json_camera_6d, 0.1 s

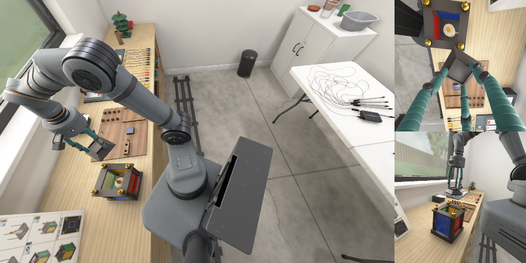R -451 54 635, -1 52 85, -66 64 -40, 66. Base. Camera 837, 0 -53 -85
{"arm": {"position": [-0.451, 0.054, 0.635], "rotation": [0.751, 0.569, -0.335, -0.660, 0.638, -0.396], "gripper": 0.066}, "base": [0.000, 0.000, 0.000]}

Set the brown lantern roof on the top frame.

{"arm": {"position": [-0.425, 0.098, 0.601], "rotation": [0.863, 0.430, -0.264, -0.505, 0.732, -0.457], "gripper": 0.057}, "base": [0.000, 0.000, 0.000]}
